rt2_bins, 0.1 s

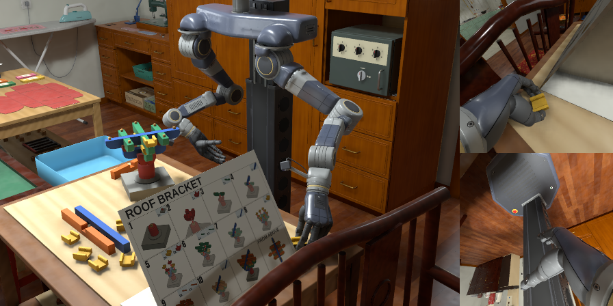R 85 -81 763, -42 90 -13, -31 -27 -91, 96, tips 15 -12 123, 21 106 124, 4 106 125, -13 107 122, -28 104 102. L 437 637 828, 29 -19 -94, -59 -81 -2, 31, tips 15 -22 124, 24 -68 126, 6 -69 125, -10 -41 64, -21 -39 57. Base. Camera 1363 1392 1606, -62 -68 -40, -73 68 -3

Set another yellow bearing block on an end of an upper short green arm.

0 128 128 128 128 128 128 0 128 128 128 128 128 128 128 128 128 128 128 128 128 128 128 128 128 131 128 128 128 212 128 128 128 128 128 128 128 128 128 128 128 127 128 128 128 128 128 128
